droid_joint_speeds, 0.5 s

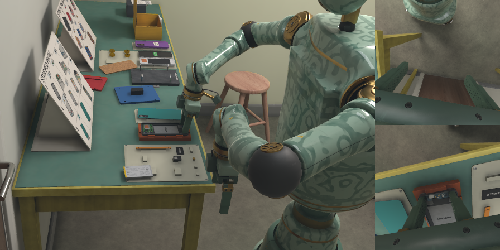R joints 35 69 -57 118 79 -89 72, 373 -347 30, 13 -4 -99, -4 100 -5, 45. L joints 92 37 -106 127 103 -93 121, 335 126 118, 0 1 -100, 0 100 1, 110. Torso joints 367. Base. Camera 581 1031 859, -14 -85 -51, -99 10 9

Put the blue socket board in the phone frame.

[0.05, 0.03, 0.08, -0.25, 0.53, 0.12, -0.45, 0.59, 0.00, 0.00, 0.00, 0.00, 0.00, 0.00, 0.00, 0.00, 0.000, 0.000, 0.000, 0.000]
